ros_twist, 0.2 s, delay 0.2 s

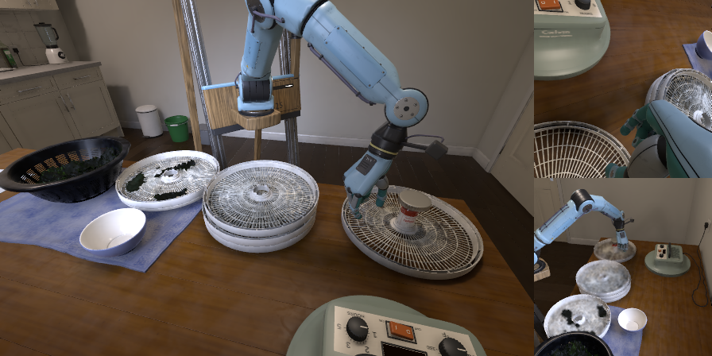R 857 -99 117, 6 32 -95, -17 -93 -32, 27, tips 15 18 124, 15 77 125, 7 44 74, -10 40 65, -21 39 60. Camera 1125 -535 500, -73 42 -54, 51 86 -2

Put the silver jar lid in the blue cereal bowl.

twist: {linear: {x: 0.025, y: 0.141, z: 0.019}, angular: {x: -0.29, y: 0.04, z: -0.01}}
gripper: {position: 0.035}
thumb: {thumb_x: 0.000, thumb_y: -0.010, thumb_z: 0.000}
index: {index_x: 0.000, index_y: 0.006, index_z: 0.000}
middle: {middle_x: 0.000, middle_y: 0.000, middle_z: 0.000}
ring: {ring_x: 0.000, ring_y: 0.000, ring_z: 0.000}
little: {little_x: 0.000, little_y: 0.000, little_z: 0.000}
